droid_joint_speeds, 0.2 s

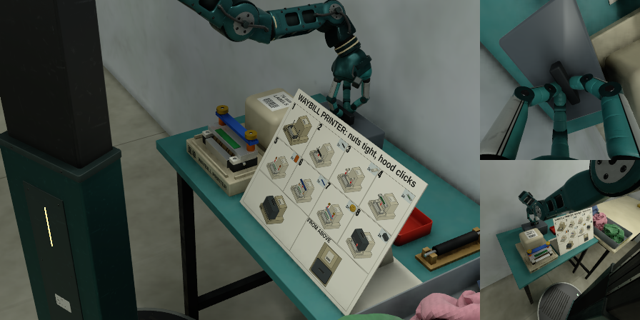R joints 23 42 44 -37 -69 -111, 558 -276 131, -1 0 -100, -11 99 0, 7, tips 0 -5 151, 20 12 151, -5 3 151. Torso joints 788. Base. Camera -843 -955 994, 68 49 -55, 59 -81 0

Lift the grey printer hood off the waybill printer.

[-0.01, 0.09, -0.22, -0.03, 0.10, 0.09, 0.82, 0.000, 0.000, 0.000, 0.000, 0.000, 0.000, 0.000, 0.000, 0.000, 0.000, 0.000, 0.000, 0.00]
